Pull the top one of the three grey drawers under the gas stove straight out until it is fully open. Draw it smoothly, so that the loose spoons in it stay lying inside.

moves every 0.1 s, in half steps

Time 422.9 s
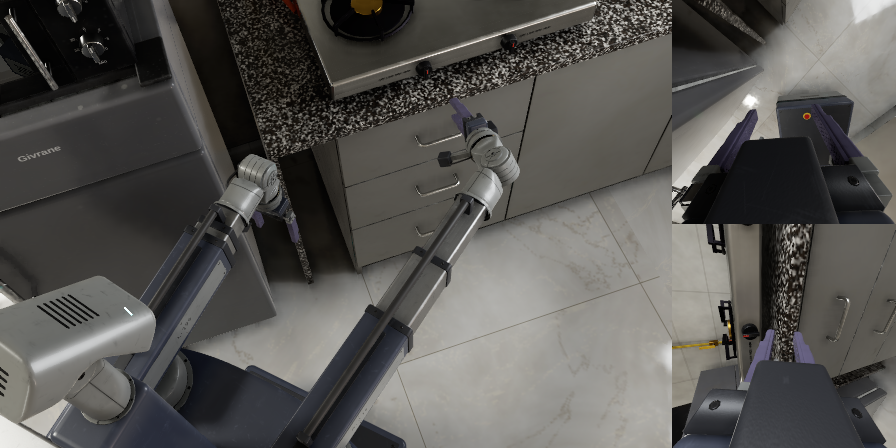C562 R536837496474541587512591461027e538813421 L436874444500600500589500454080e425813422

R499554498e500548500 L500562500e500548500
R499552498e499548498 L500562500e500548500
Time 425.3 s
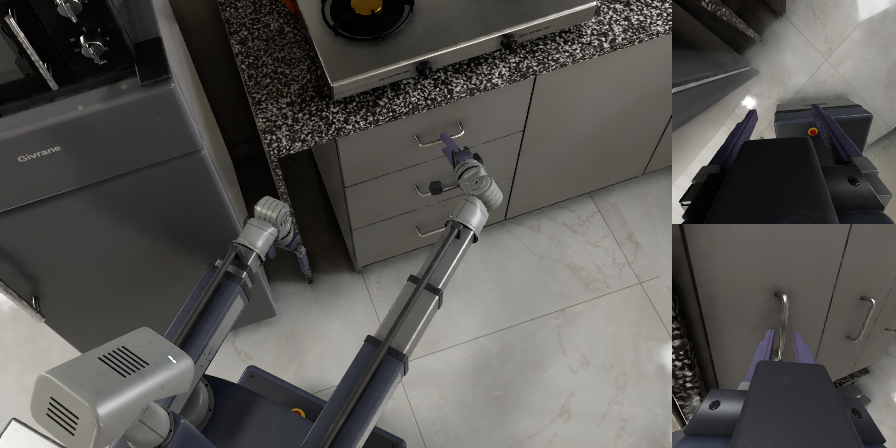C562 R532882505474547584514588455027e536852429 L436915444500600500589500454080e425852422

R487520538489500496490
R490514523493500498500
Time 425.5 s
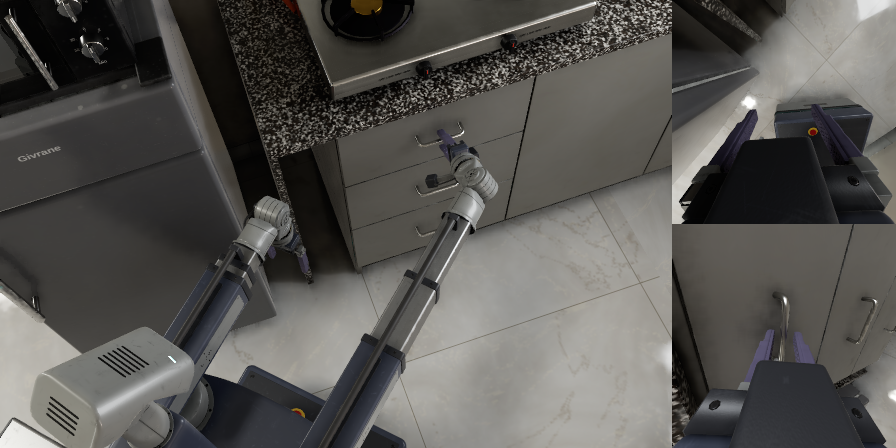C562 R531884509474550583515587452027e535852434 L436915444500600500589500454080e425852422

R494508512496500498500
hold
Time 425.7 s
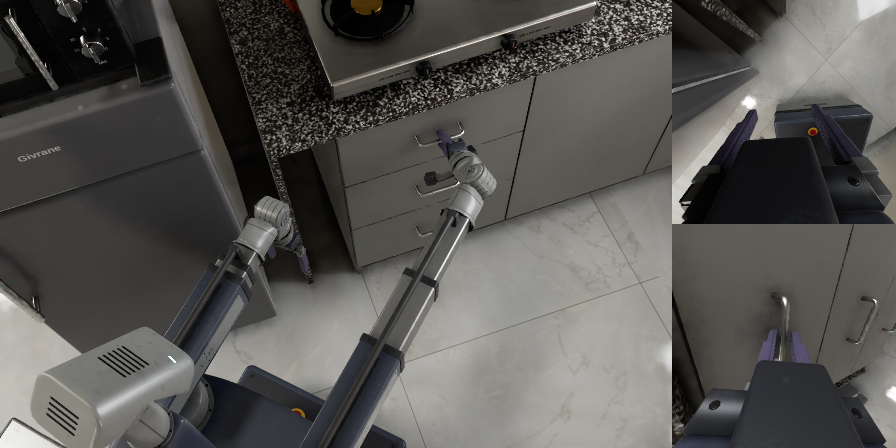C562 R531885510475551582515586451017e534852436 L436915444500600500589500454080e425852422

R500500500
hold
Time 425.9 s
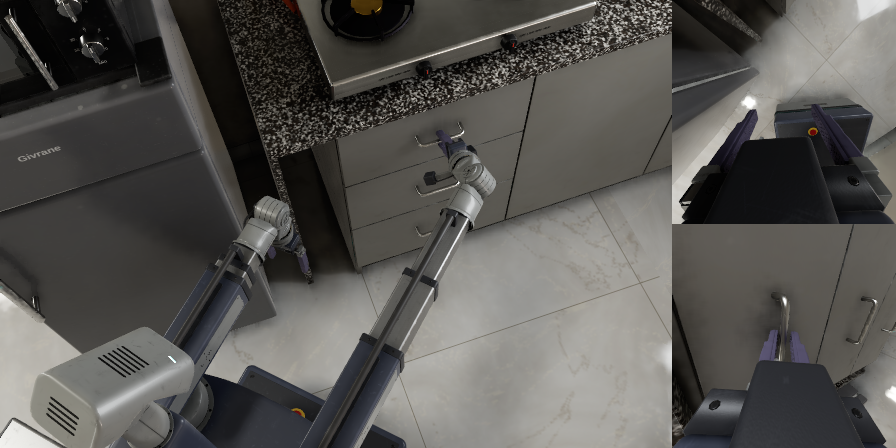C562 R531885510475551582515586451017e534852436 L436915444500600500589500454080e425852422

R500498500500500500482
hold
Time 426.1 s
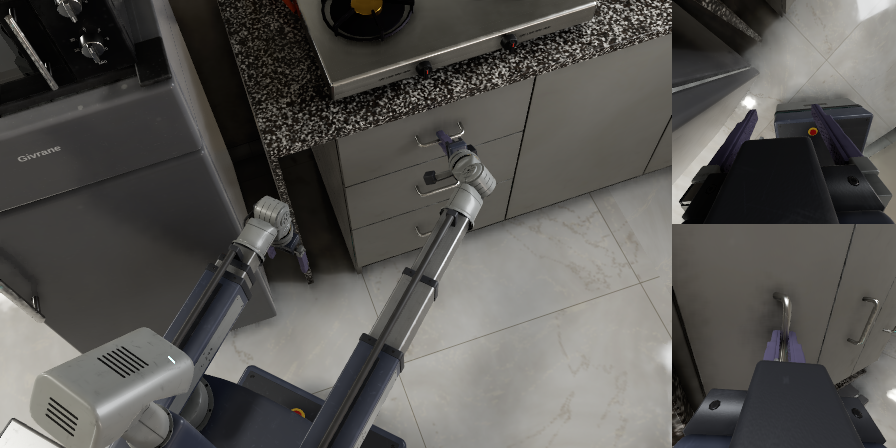C562 R531884510475551582515586451010e534852437 L436915444500600500589500454080e425852422

hold
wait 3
R502502490
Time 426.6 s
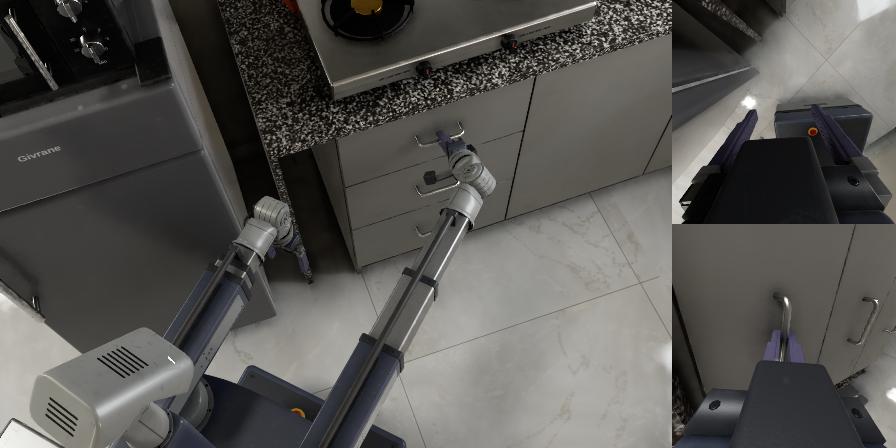C562 R531884510475551582515586452010e534852437 L436915444500600500589500454080e425852422

R506502479
R511502460
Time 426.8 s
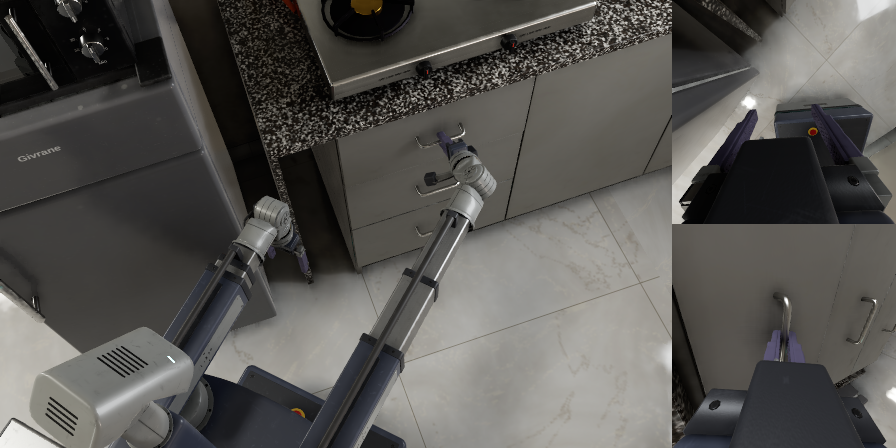C562 R531884509475551582515586452010e534852436 L436915444500600500589500454080e425852422

R518502442
R522502423
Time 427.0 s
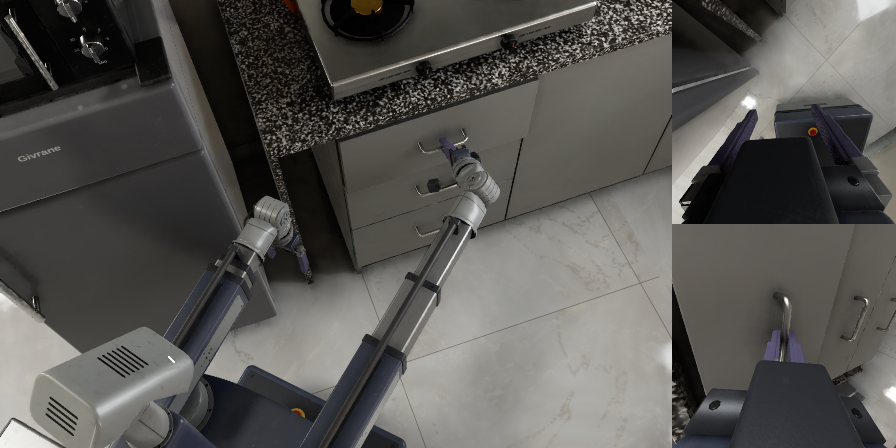C562 R533884503475551582515586452010e535852432 L436915444500600500589500454080e425852422

R528502408
R533502391
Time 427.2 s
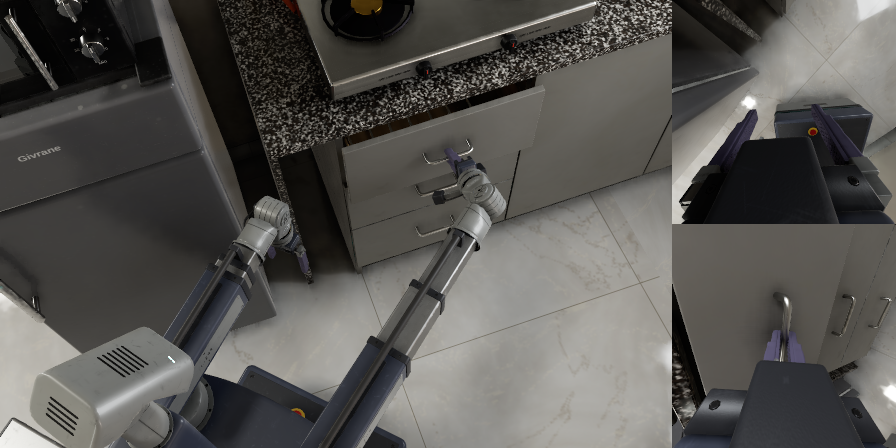C562 R535884497475551582515586452010e537852425 L436915444500600500589500454080e425852422

R535502381
R537502377
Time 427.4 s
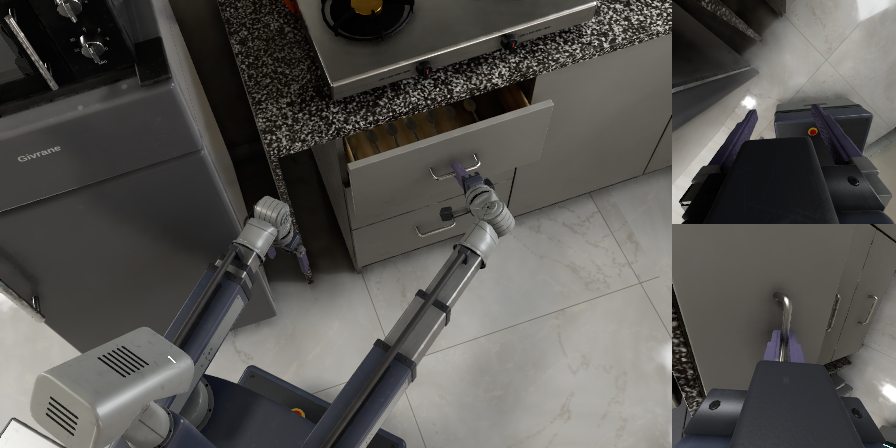C562 R539884484475551582515586452010e539852415 L436915444500600500589500454080e425852422

R537502377
R536502379
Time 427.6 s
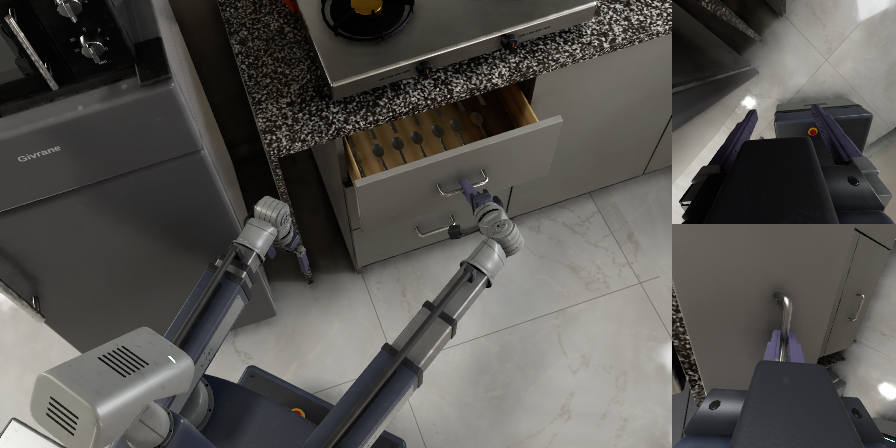C562 R542884475475551582515586452010e542852405 L436915444500600500589500454080e425852422

R536502379
R536502376
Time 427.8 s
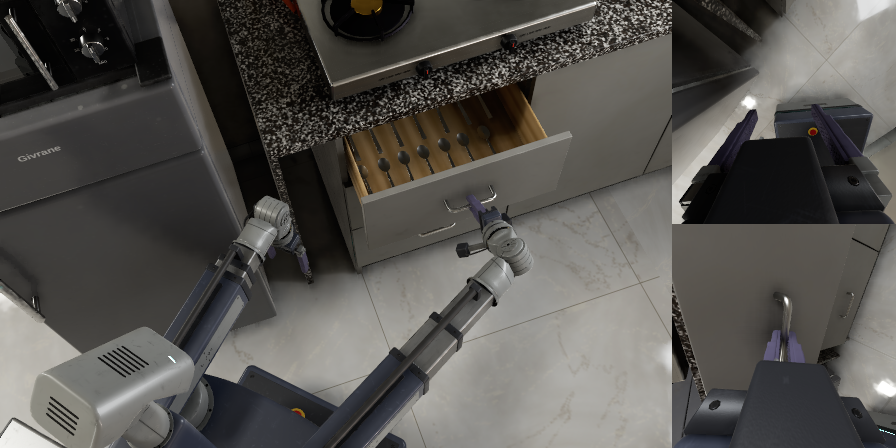C562 R546884462474551582515586452010e544852395 L436915445500600500589500454080e425852422

R536502376
R536502376
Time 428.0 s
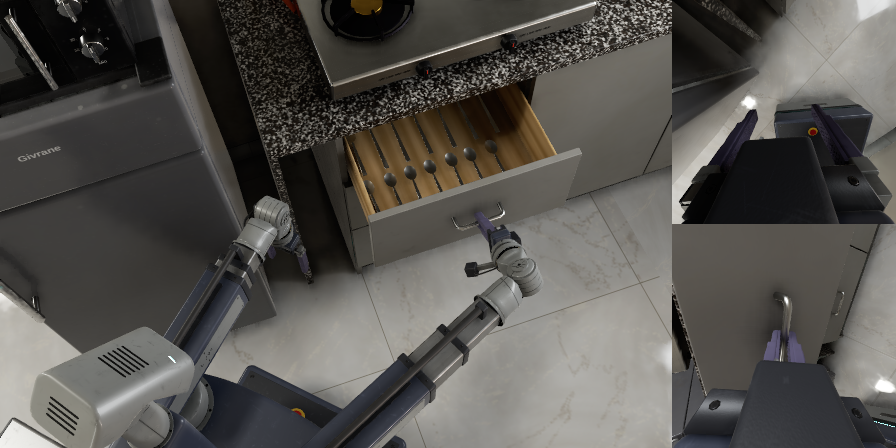C562 R549884453474551582515586452010e546852385 L436915445500600500589500454080e425852422

R533502378
R534502377
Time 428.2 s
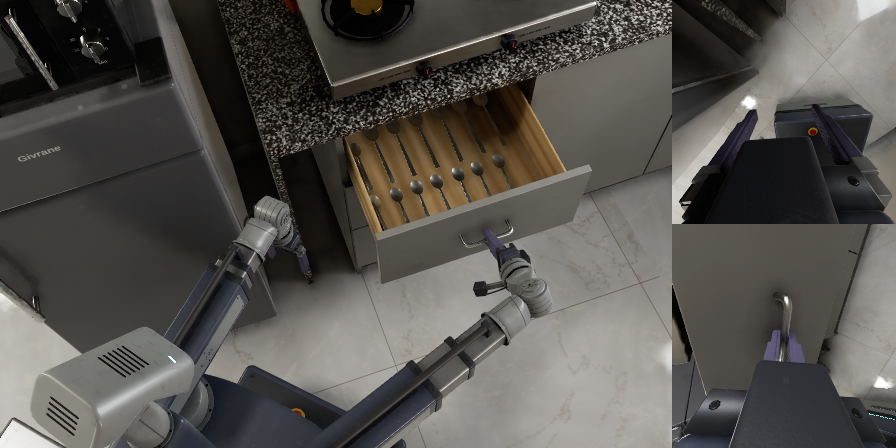C562 R552884442474551582515586452010e548852375 L436915445500600500589500454080e425852422

R533502378
R529502386
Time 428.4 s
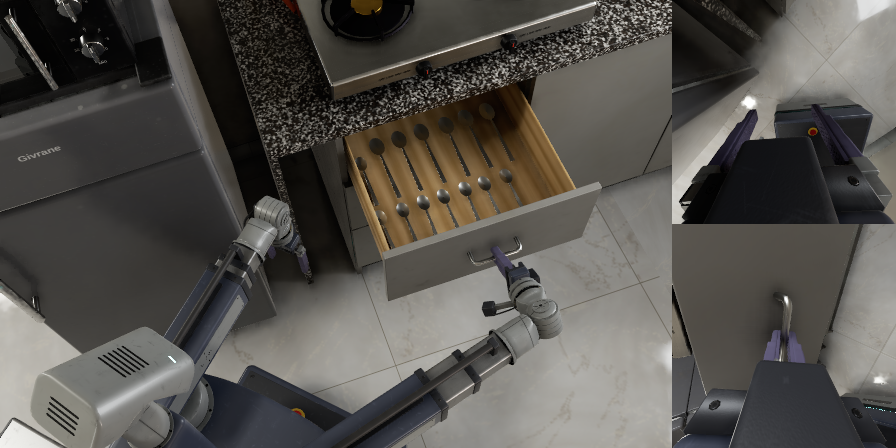C562 R557884428474551582515586452010e551852366 L436915444500600500589500454080e425852422

R525502397
R520502414
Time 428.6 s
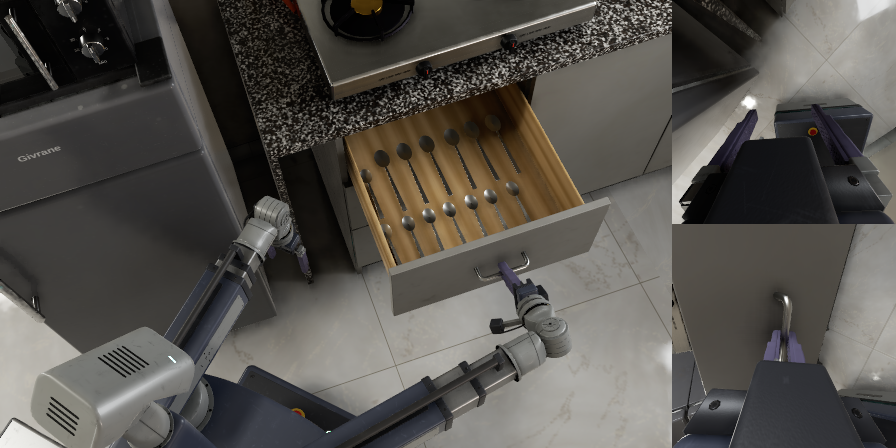C562 R559884420475551582515586452010e553852358 L436915444500600500589500454080e425852422

R516502428
R510502443
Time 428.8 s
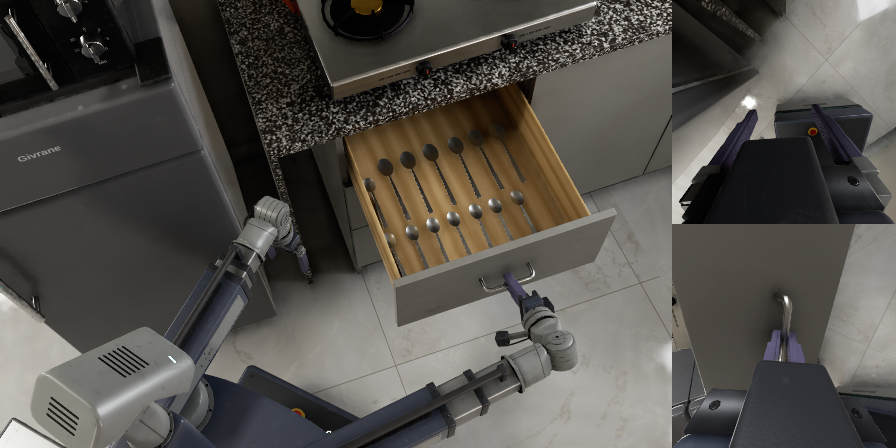C562 R561884414475551582515586452010e554852353 L436915444500600500589500454080e425852422

R508502455
R504502466
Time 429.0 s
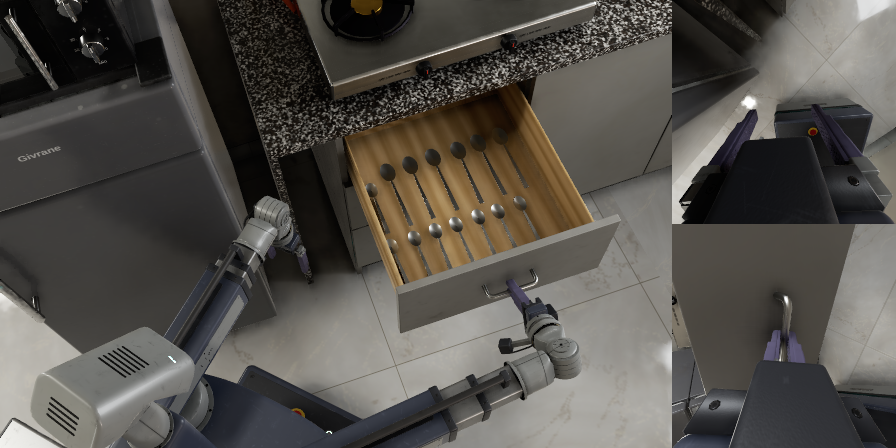C562 R562884411475551582515586452010e555852350 L436915444500600500589500454080e425852422

R500502474
R499502480
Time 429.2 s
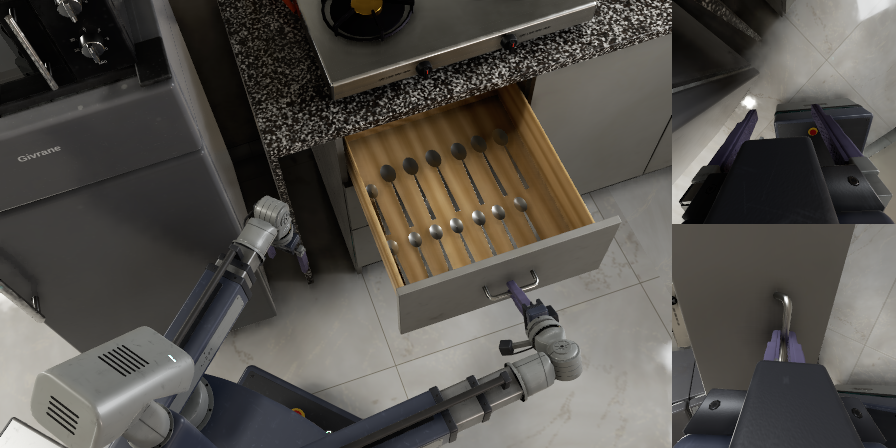C562 R562884410475550583515586452010e555852349 L436915445500600500589500454080e425852422

L500498497
hold
hold
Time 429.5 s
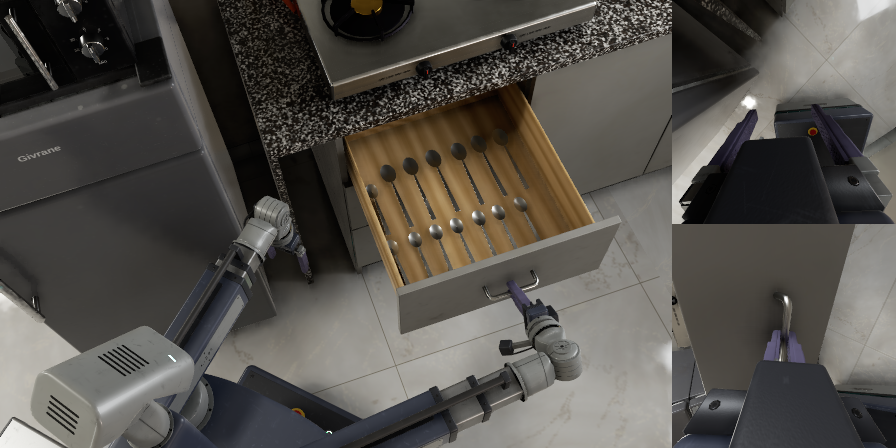C562 R562884410475550583515586452010e555852349 L436915444500600500589500454080e425852422

hold
R498500488500500500518
R497498497
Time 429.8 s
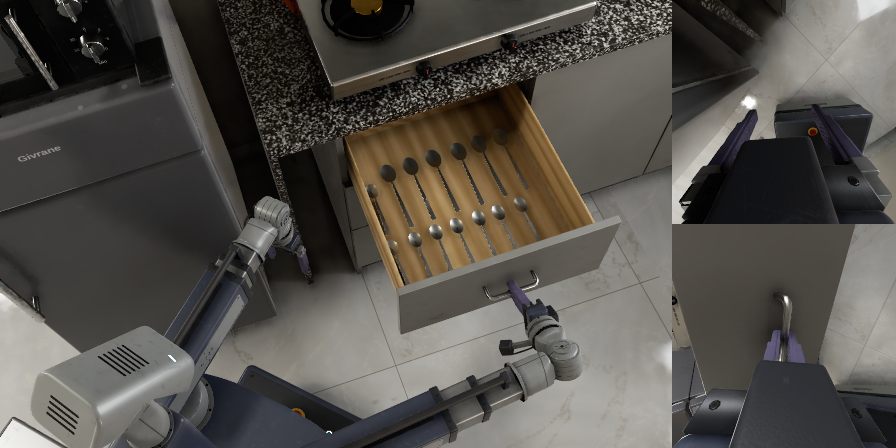C562 R562884410475550583515586452010e555852349 L436915444500600500589500454080e425852422

R499496498501500502500
R499494498
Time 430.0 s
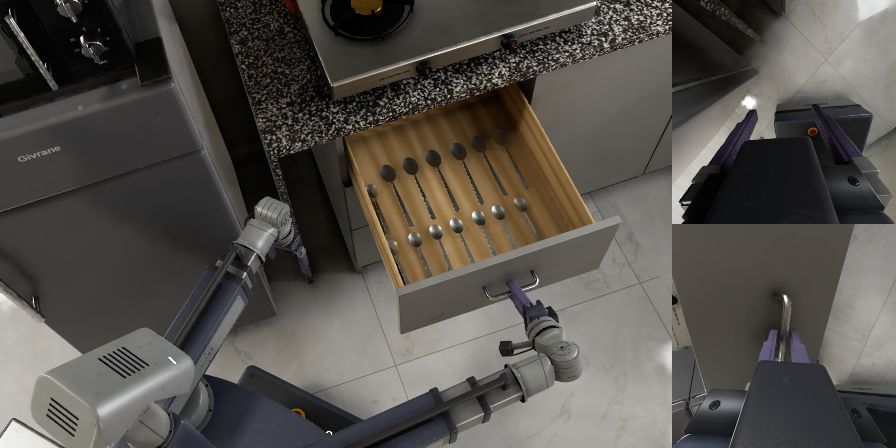C562 R562884410475550583515586452023e555852348 L436915444500600500589500454080e425852422

R502492493504500502500
R505488481506500501524 L500500500
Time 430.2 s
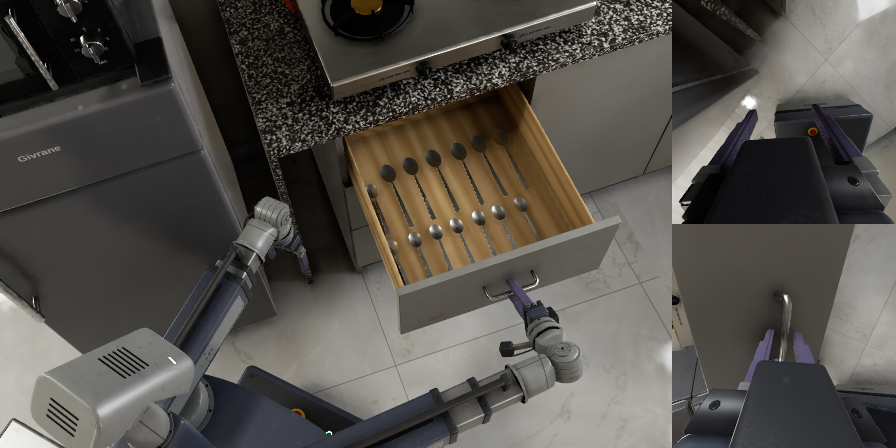C562 R562884410474550583515587452028e555852348 L436915444500600500589500454080e425852422

R513478462510500502500
R517470445514500504540
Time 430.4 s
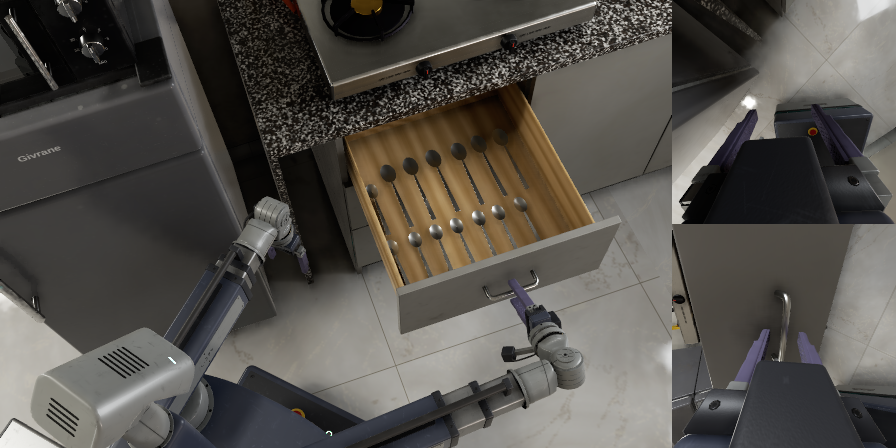C562 R563882406474547585514588456045e556852345 L436915444500600500589500454080e425852422

R520468435515500506534 L500498500
R520470435514500504500
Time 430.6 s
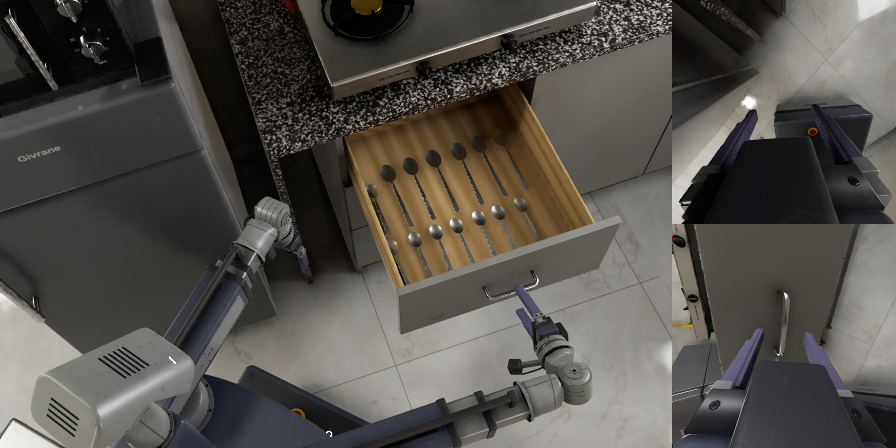C562 R565879400473542587512591460063e558852338 L436915444500600500589500454080e425852422

R517476445511500504500
R513482459507500502500 L498498501
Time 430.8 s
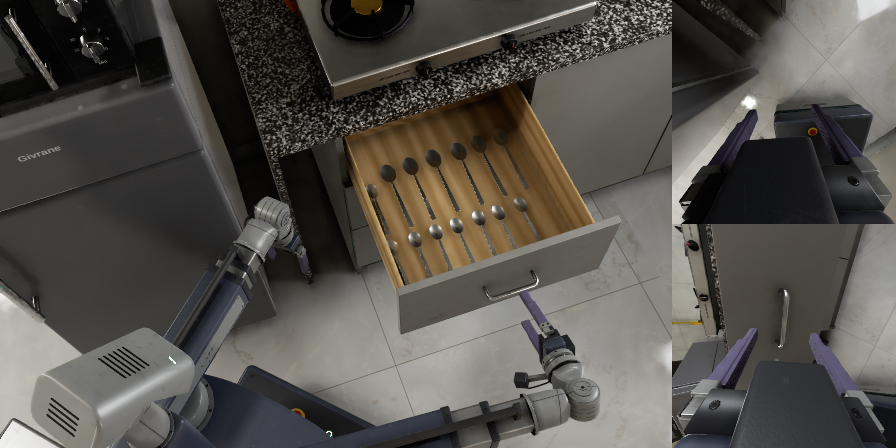C562 R567876394473538589511593464079e560852333 L436915444500600500589500454080e425852422

R506490479
hold
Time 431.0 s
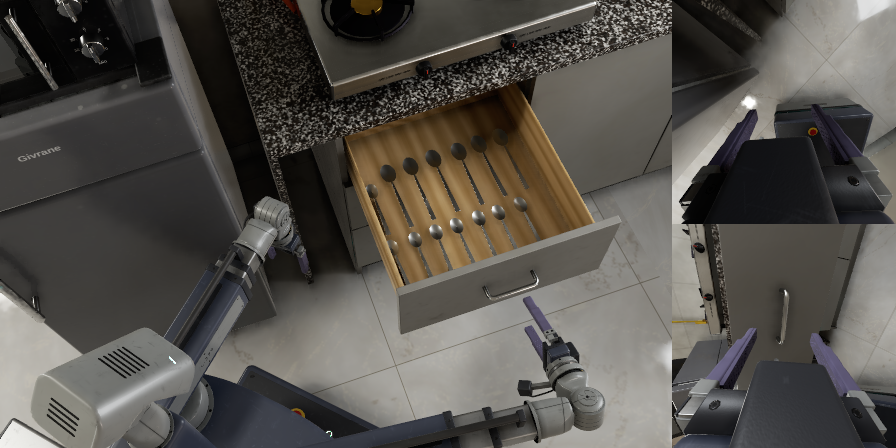C562 R568875391473536589511593465079e560852330 L436915444500600500589500454080e425852422

hold
hold
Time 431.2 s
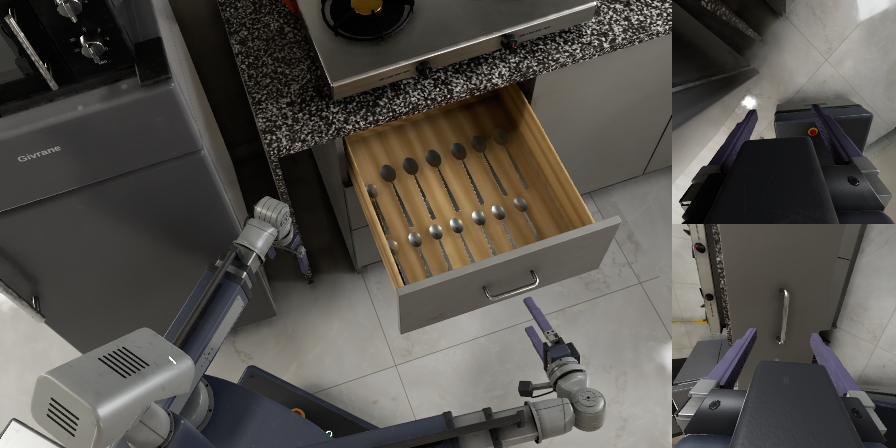C562 R568875391473536589511593465079e561852330 L436915444500600500589500454080e425852422

hold
hold
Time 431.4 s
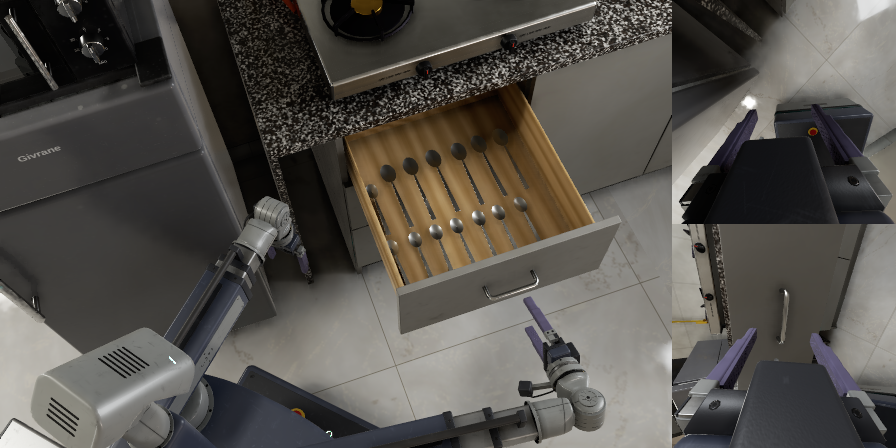C562 R568875391473536589511593465079e561852330 L436915444500600500589500454080e425852422

hold
hold
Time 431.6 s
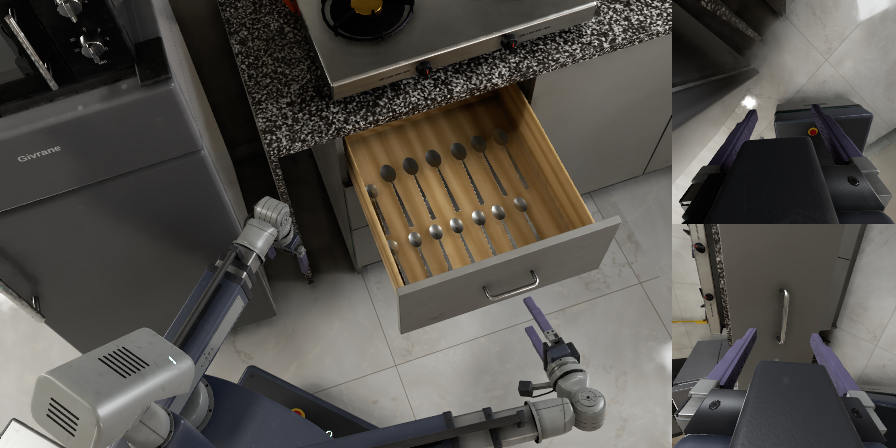C562 R568875391473536589511593465079e561852330 L436915444500600500589500454080e425852422

hold
hold
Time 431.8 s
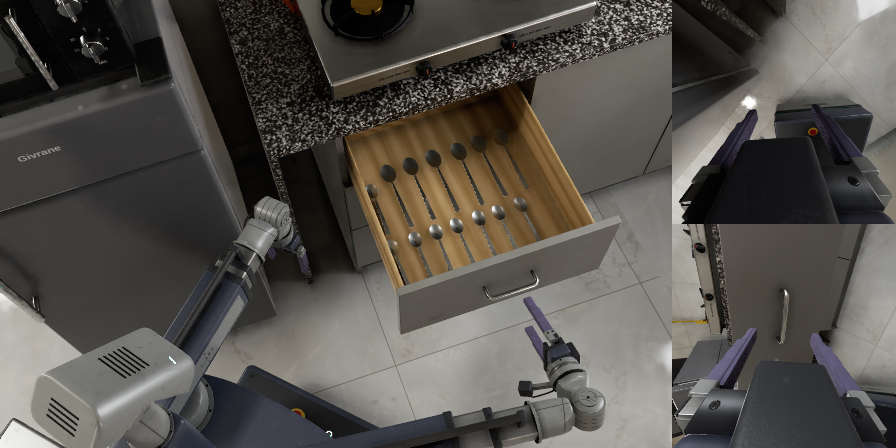C562 R568875391473536589511593465079e561852330 L436915444500600500589500454080e425852422

done
